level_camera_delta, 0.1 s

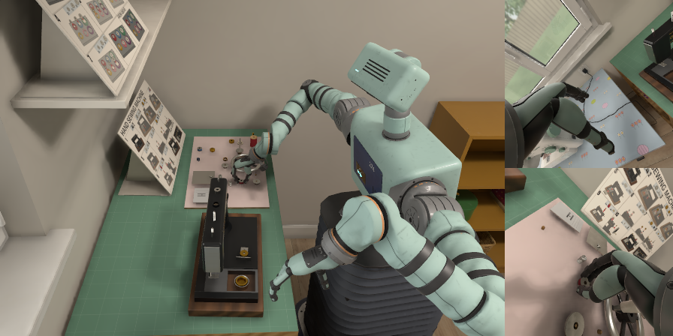R -12 944 1206, 0 100 0, -97 1 26, 13, tips 13 27 104, 20 52 105, 5 53 105. L 107 623 474, 0 100 0, 98 0 18, 81, tips 13 10 103, 18 -89 104, 3 -90 105. Base. Camera 966, 2 59 81, 100 -3 0

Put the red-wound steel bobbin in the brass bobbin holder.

R500487493501497501487t500505499i499497499m500496498 L500500500 B500500500
